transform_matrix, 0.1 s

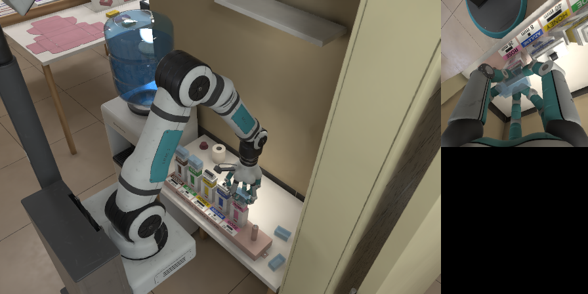R 459 6 181, -12 -2 -99, 99 6 -12, 23, tips 0 -22 145, 31 -8 145, 5 17 144, -7 17 144, -34 -7 144. Base. Camera -191 -551 1185, 51 53 -68, 74 -68 3
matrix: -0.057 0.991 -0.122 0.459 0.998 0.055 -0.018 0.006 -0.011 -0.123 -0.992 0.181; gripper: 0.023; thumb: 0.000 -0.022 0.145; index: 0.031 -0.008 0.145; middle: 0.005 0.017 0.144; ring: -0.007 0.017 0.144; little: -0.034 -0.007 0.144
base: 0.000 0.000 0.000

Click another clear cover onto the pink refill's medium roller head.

matrix: -0.057 0.992 -0.113 0.457 0.998 0.056 -0.017 0.006 -0.011 -0.114 -0.993 0.179; gripper: 0.008; thumb: 0.000 0.002 0.131; index: -0.002 0.000 0.127; middle: -0.008 -0.010 0.123; ring: 0.006 -0.009 0.123; little: 0.000 -0.001 0.128
